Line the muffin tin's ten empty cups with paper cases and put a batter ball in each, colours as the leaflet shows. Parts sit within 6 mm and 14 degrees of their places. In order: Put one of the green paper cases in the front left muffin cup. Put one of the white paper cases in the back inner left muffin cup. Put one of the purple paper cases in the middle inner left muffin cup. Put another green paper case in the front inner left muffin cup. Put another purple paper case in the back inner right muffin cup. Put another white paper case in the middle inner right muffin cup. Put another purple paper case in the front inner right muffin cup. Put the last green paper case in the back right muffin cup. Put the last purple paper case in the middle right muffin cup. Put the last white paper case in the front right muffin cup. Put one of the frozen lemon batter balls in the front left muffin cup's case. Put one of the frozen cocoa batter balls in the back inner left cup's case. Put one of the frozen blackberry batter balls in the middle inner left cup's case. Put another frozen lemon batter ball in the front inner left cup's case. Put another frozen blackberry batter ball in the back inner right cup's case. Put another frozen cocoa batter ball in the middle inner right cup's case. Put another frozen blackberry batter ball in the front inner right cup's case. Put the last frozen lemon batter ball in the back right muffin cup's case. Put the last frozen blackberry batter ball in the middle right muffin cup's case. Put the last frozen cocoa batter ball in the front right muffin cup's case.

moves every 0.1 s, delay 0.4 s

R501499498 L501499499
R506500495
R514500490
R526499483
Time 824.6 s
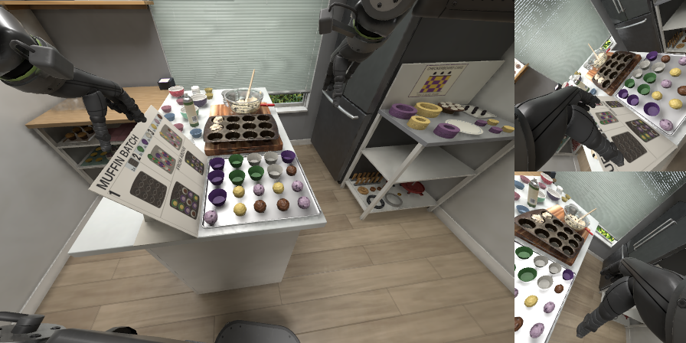C544 R542536352500600500511500599081t513490603i518589604m503590605r489590602l476588586e588499270 L437542322500600500489500401081t513510603i518411604m503410605r489410602l476412586e384510243

R536499477 L501499498
R543499472e535510471
R547499469e536513467
R549499467e537516465
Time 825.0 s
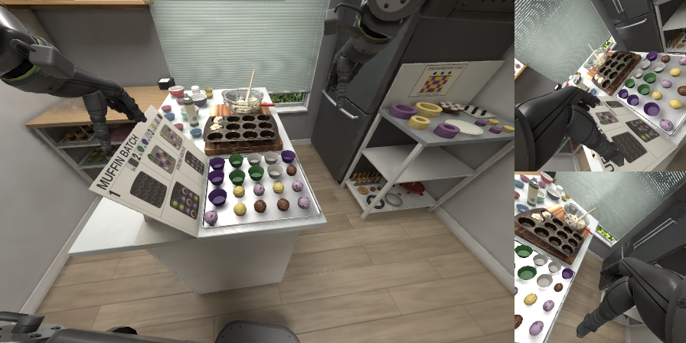C544 R545536350500600500511500599081t513490603i518589604m503590605r489590602l476588586e590499269 L437542322500600500489500401081t513510603i518411604m503410605r489410602l476412586e384510243

R550500467e536521465
R546500470e532522468
R541500473e526521472
R532499479
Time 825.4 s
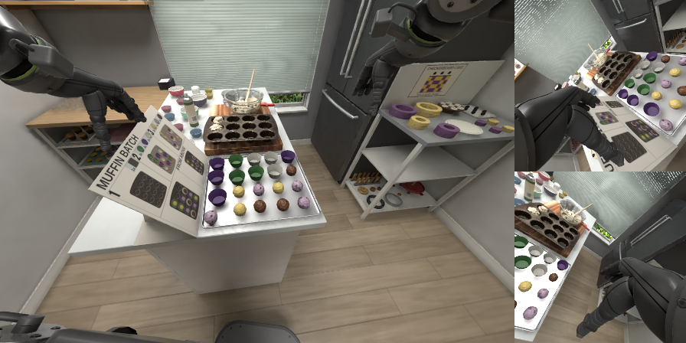C544 R559536341500600501510499599081t513490603i518589604m503590605r489590602l476588586e601502260 L437542322500600500489500401081t513510603i518411604m503410605r489410602l476412586e384510243

R524500484
R514499489
R507500494
hold
